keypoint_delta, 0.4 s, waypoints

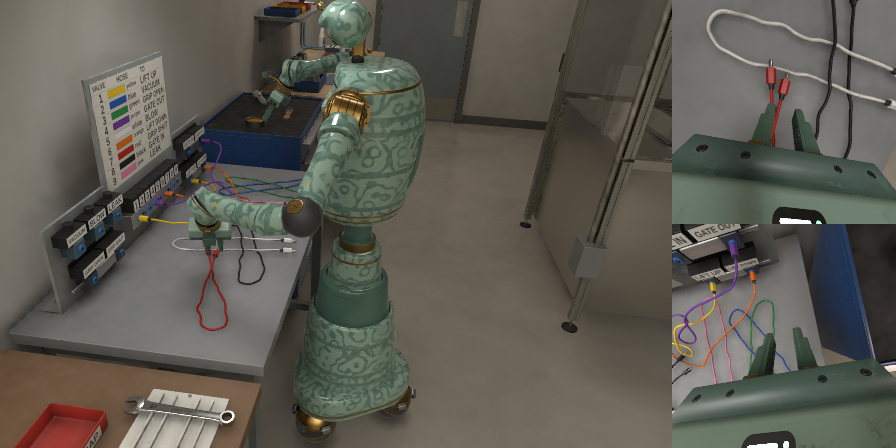R -242 572 1926, -49 87 7, 13 -1 99, 26. L -315 766 1254, -4 89 46, 100 0 10, 25. Base. Camera 827, 2 47 88, 100 -5 0

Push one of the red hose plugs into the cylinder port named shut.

R500500500501500499500501499 L489499541504501497504500502 B500500499
